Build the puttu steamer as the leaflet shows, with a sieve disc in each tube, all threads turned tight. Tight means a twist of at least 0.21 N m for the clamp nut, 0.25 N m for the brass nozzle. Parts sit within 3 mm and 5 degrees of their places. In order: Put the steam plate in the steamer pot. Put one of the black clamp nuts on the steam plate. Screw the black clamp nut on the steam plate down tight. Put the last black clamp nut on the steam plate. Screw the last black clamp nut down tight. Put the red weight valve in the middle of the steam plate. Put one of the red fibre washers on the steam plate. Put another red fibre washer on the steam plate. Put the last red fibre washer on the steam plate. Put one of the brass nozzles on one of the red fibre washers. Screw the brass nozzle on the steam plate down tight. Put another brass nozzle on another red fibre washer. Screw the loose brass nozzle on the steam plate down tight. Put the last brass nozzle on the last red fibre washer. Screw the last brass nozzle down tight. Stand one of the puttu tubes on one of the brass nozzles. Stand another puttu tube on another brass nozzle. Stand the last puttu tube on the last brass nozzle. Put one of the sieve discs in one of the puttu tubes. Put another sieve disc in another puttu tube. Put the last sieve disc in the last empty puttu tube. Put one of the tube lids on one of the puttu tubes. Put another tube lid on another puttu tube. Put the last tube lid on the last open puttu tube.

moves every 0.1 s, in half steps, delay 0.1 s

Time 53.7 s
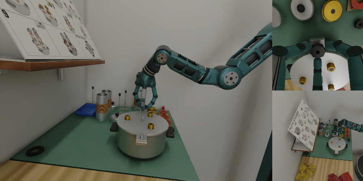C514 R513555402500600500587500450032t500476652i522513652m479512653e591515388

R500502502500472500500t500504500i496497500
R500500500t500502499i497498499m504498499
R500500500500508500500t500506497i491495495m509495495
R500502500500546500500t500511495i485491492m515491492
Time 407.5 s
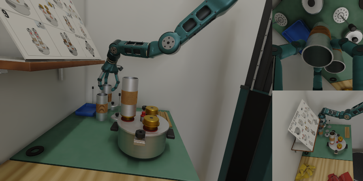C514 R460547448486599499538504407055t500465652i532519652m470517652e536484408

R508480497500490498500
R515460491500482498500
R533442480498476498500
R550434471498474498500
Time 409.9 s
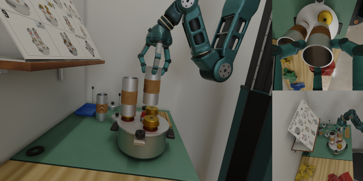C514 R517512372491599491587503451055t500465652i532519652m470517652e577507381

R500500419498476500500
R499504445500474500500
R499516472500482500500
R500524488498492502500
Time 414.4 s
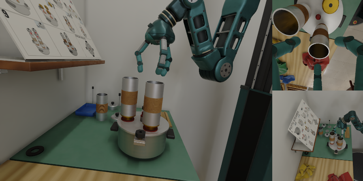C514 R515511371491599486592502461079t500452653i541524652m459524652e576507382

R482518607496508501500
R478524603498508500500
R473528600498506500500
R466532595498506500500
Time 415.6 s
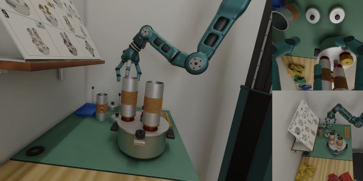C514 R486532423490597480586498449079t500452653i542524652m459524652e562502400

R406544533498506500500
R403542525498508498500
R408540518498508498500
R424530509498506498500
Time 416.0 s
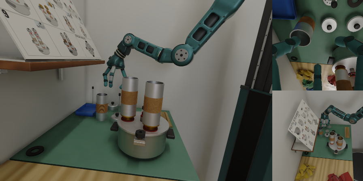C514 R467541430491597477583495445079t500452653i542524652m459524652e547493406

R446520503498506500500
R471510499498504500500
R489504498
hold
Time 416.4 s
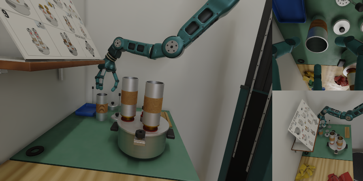C514 R460544430491597475582493443079t500452653i542524652m459524652e540488408

hold
R497520494
R494540489502500502500
R494550487
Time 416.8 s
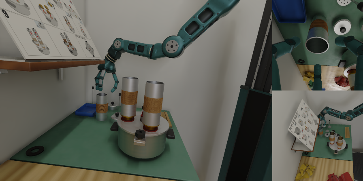C514 R460548429491597476582494443079t500452653i542524652m459524652e540488407

R496546489
R496540490
R497534494
R497520496
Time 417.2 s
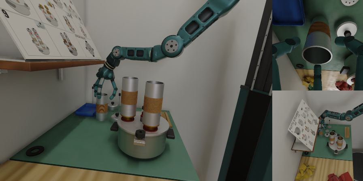C514 R459556427491597477582494443079t500452653i542524652m459524652e539487407

hold
R500500500
Rt500503500i498499500m502499500
Rt500505500i496498500m504498500
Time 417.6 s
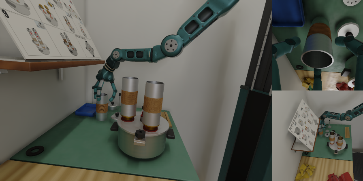C514 R459557427490597477582494443079t500452653i541524652m459524652e539487407

Rt500505500
Rt500505500i496498500m504498500
Rt500505500i496498500m504498500
Rt500506500i496498500m504498500
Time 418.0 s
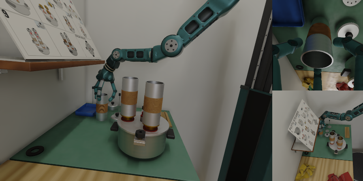C514 R459557427490597477582495443068t500459653i537521652m463521652e539487407

Rt500506500i496498500m504498500
Rt500506500i496498500m504498500
Rt500501500i496498500m504498500
Ri499500500m504498500
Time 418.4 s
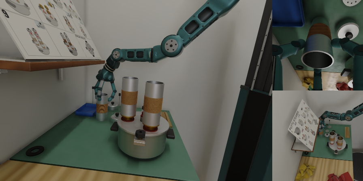C514 R459557427490597477582495443059t500464653i534519652m467519652e539487407

Rt500502499m501500500
Rt500507498i495497499m504498499
Rt500511497i490494497m508495497
Rt500511497i488493496m511493496
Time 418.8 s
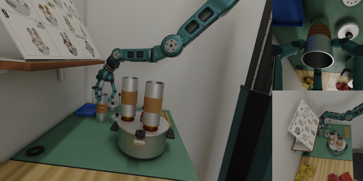C514 R459557427490597477582494443057t500465652i533519652m468518652e539487407

R500496500
R500482500m510494497
R498464500i489493497
R500456500i489493497
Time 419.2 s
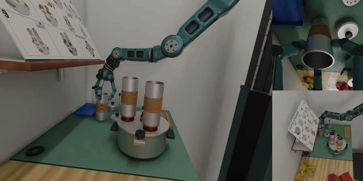C514 R458554427490597477582495443056t500466652i533519652m469518652e540488407

R500458500
R502474500
hold
hold
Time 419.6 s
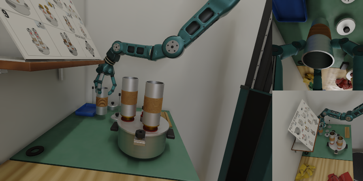C514 R459548427490597477582495443056t500466652i533519652m469518652e540488406

hold
R516488499499502504500
R535474494497504509500
R560458481496504511500
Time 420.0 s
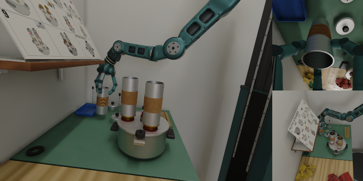C514 R462546427487596476581496442056t500466652i533519652m469518652e545492405

R573446465498502511500
R577440452499500508500
R569436443499500506500
R556432437501498504500
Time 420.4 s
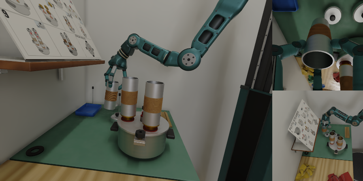C514 R476534418480595476581502441056t500466652i533519652m469518652e560501399

R543428434503498504500
R533424431505498503500
R525426435505498505500
R515436447507498505500
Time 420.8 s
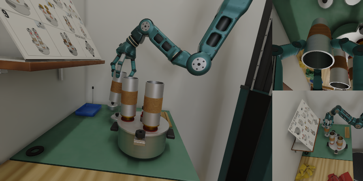C514 R484520405476595479581507442056t500466652i533519652m469518652e564504393

R508454462507498505500
R501474482505498503500
Ri489492497
hold
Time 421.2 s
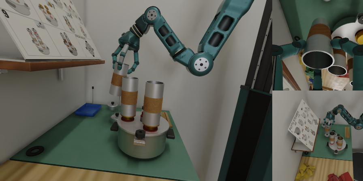C514 R485514400474595482581512443056t500466652i533519652m469518652e563504391

Ri489492497
Ri489492497 B499500500
Ri489492497 B490500500
Ri489492497 B475500500
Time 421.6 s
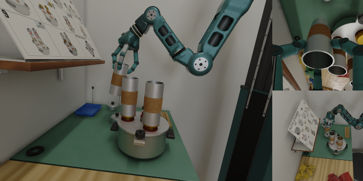C514 R485514400474595482581511443056t500466652i533519652m469518652e564503391

R506496499i489492497 B460500500
Ri489492497 B452500500
Ri489492497 B452500500
Ri489492497m510495498 B460500500
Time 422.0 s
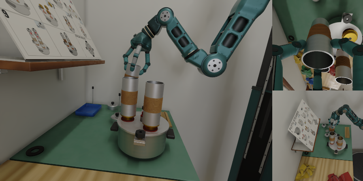C514 R501514400474595482581511443056t500466652i533519652m469518652e577503391

Ri489492497 B477500500
Ri489492496m510495497
Ri489492496m510495497
Ri489492496m510495497
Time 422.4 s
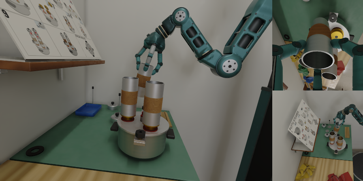C514 R509513399474595482581511443055t500466652i533519652m469518652e588503390

Ri489492496m510495497
Ri489492496m510495497
Ri489492496m510495497
Ri489492497m510495497
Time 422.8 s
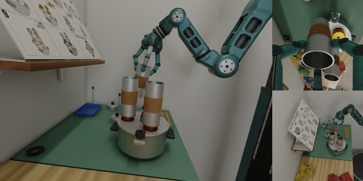C514 R510513399474595482581511443055t500466652i533519652m469518652e588503390

Ri489492497m510495497
Ri489492497m510495497
Ri489491496m510495497
R506498497i489491496m510495497
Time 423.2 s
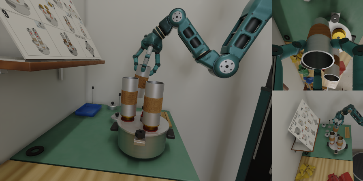C514 R509514399474595482581511443056t500466652i533519652m469518652e588503390

R514498487499498496500i489491496m510495497
R522500474498496490500i489491496m510495497
R531502458497490484500i489491496m510495497
R539502446497486480500i489491496m510495497
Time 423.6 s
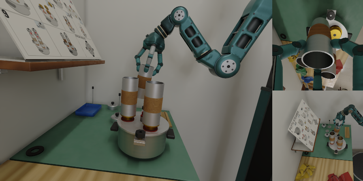C514 R513514394481596480584506445055t500466652i533519652m469518652e588504389

R541502444497486480500i489491496m510495497
R532502452497490482500i489491496m510495497
R519512472i489491496m510495497
R506520491499498496500i489491496m510496497
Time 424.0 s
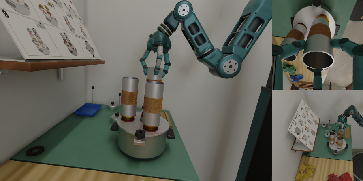C514 R520515385493597478587495452055t500466652i533519652m469518652e587503386

R500518500i489491496m510496497
Ri489491496m510496497
Ri489491496m510496497
Ri489491496m510496497
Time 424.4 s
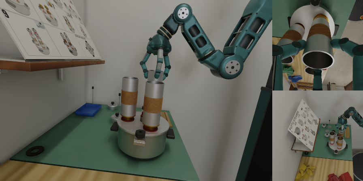C514 R520518385494597478588495452055t500466652i533519652m469518652e589504386

R502500500i489491497m510496498
R502506502i489491497m510496498
R500514502498500498500i489491496m510496497
R500518502i489491496m510496497
R500518500i489491496m510496497
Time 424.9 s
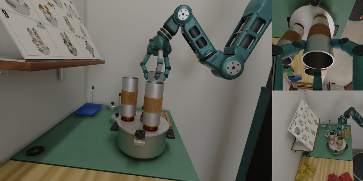C514 R520520385494597477587494452055t500466652i533519652m469518652e590504387

R500518500i489491496m510496497
R500518500i489491496m510496497
R500516500i489491496m510496497
R500514500i489491496m510496497
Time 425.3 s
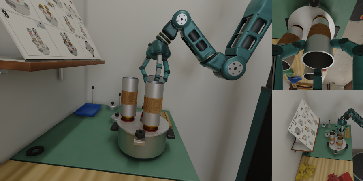C514 R520524385494597477587493452055t500466652i533519652m469518652e592505386

R500508500i489491496m510496497
Ri489491496m510496497
Ri489491496m510496497
Ri489491496m510496497
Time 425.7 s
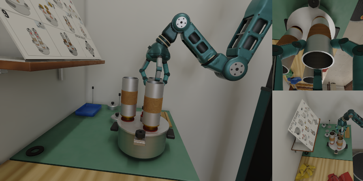C514 R520525385494597477587494452057t500465653i533519652m468519652e593505386

R500500500t500506499i492493498m507497499
Rt500502500i498498500m502499500
Rt500499500i501500500m499500500
Rt500499500i501501500m499501500
Rt500498500i502501500m499501500
Rt500498500i502501500m498501500
Rt500492500i505503500m495503500
Rt500490500i507504500m492505500
Ri505503500m494504500
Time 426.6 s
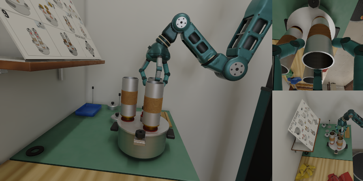C514 R520525385494597477587494452070t500458653i538522652m463521652e593505386

Rt500495500
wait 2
R500496500
R501478504
R501460508
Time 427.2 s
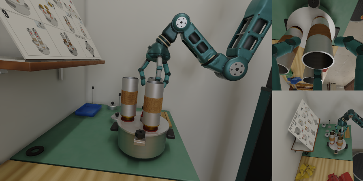C514 R520525385494597477587493452077t500453653i541523652m459523652e592505386

R502452510
R503458508
R501474504
hold
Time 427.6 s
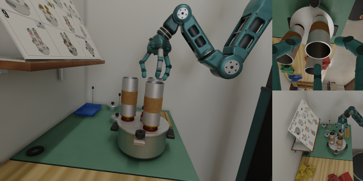C514 R521516386494597477587494452077t500453653i541523652m459523652e587503387

R500500500
hold
R499498504t500504500i497498500m503498500
R491490518504504499500t500509500i492496500m508496500
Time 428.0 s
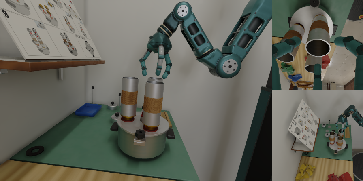C514 R521515387494597477587494452077t500453653i541523652m459523652e587503387

R478486534508510499500t500512500i490494500m510494500
R459490558510512496500t500512500i490494500m510494500
R444496575508512497500t500513500i490494500m510494500
R436506584508510499500t500512500i490494500m510494500
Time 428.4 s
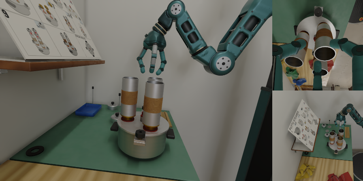C514 R513513397495598482584494445050t500468653i529517653m471517653e579500391

R436512586508508499500t500502499i498499499m502499499
R438518586508508499500t500505498i493496498m507496498
R438520584506508499500t500503500i498499500m502499500
R438526584506508499500i497498501m503498501
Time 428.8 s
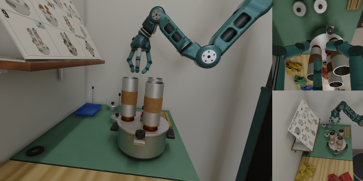C514 R500517415496599487580495440034t500475652i522513651m478513651e570494398

R440528584508508501500i498499501m502499501
R442532585508508501500t500502499i496498499m504498499
R444534585510506498500t500501500i498499500m502499500
R448538584510506498500t500499500
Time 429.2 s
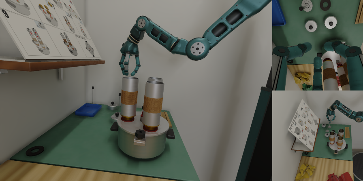C514 R489522431497600491577496436029t500478652i520512652m480512652e564489403

R453538577512508498500t500499501
R464534559512506498500
R474524539512504498500
R487514519508502499500
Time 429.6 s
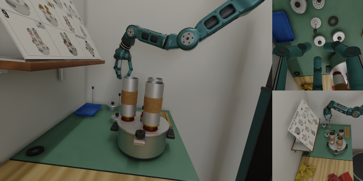C514 R481530446500600498574499433030t500477653i520512652m480512652e555477410

hold
hold
hold
R500502500
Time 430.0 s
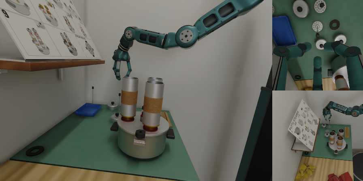C514 R480530447500600500574500433030t500477653i520512652m480512652e554476410

R500512500e500512500
R500530500e500530500
R500544500e500544500
R500550500e500548500
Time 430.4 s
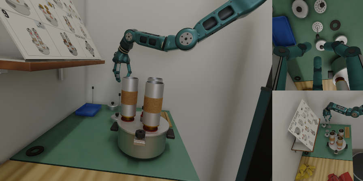C514 R480536447500600500574500433030t500477653i520512652m480512652e554482410

R500546500e500546500
R500534500e500540500
R500516500
hold
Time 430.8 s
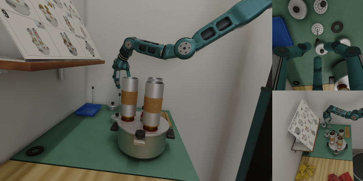C514 R480543447500600500574500433030t500477653i520512652m480512652e554489410

hold
hold
hold
R500516500
R500532500
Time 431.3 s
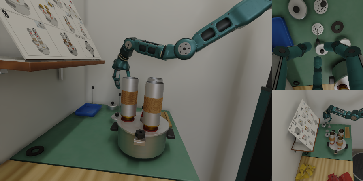C514 R480543447500600500574500433030t500477653i520512652m480512652e554489410

R500542500
R498540500
R500536500
R500530500
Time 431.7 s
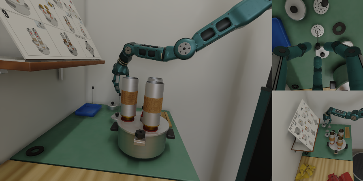C514 R480551447500600500574500433030t500477653i520512652m480512652e554489410

R500518500
hold
hold
Rt500504500i498499500m502499500
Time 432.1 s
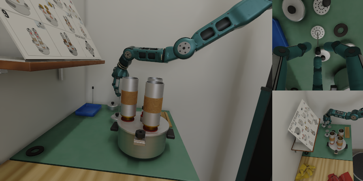C514 R480554447500600500574500433030t500477653i520512652m480512652e554488410

Rt500506500i496497500m504498500
Rt500506500m504497500
Rt500506500i496497500m504497500
Rt500506500i495497500m505497500
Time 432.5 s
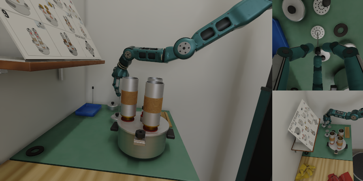C514 R480554447500600500574500433019t500483653i516509653m484509653e554488410

Rt500506500
Rt500506500i495497500m505497500
Rt500506500i495497500m505497500
Rt500501500i497499500m505497500
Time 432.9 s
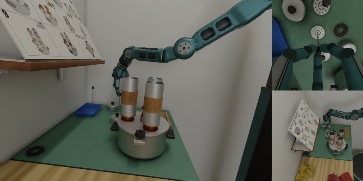C514 R480554447500600500574500433009t500489654i512507653m488507653e554488410

Rt500505497i494496496m506496496
Rt500510494i488493492m512493492
Rt500515491i483490488m516491488
R500498500
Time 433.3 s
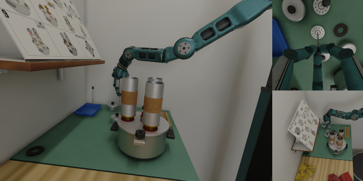C514 R480554447500600500574500433006t500491652i511506652m489506652e554488410

R500488500t500513493i484491490
R500478500
R500472500
R500474500
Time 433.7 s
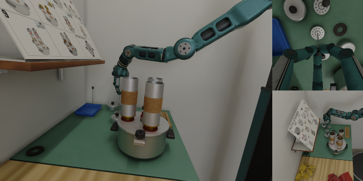C514 R480551447500600500574500433006t500491652i511506652m489506652e554489410

R500484500
hold
hold
R500484486500498500500
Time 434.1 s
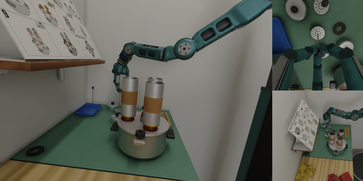C514 R480549447500600500574500433006t500491652i511506652m489506652e554489410

R501464469500496500500
R501444447500494502500
R502432431498494502500
R502426418498494500500
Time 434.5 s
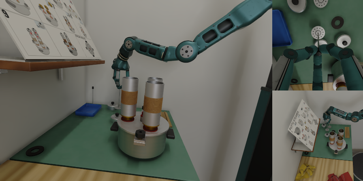C514 R480539437499600500576501435006t500491652i511506652m489506652e556493405

R502424416
R500424419500496498500
R498424419500494498500
R496422419500494498500
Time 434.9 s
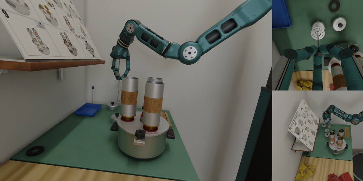C514 R480523421499600500579501438006t500491652i511506652m489506652e554493398

R496422419500494498500
R492420420
R488422421500496498500
R486422421500494498500
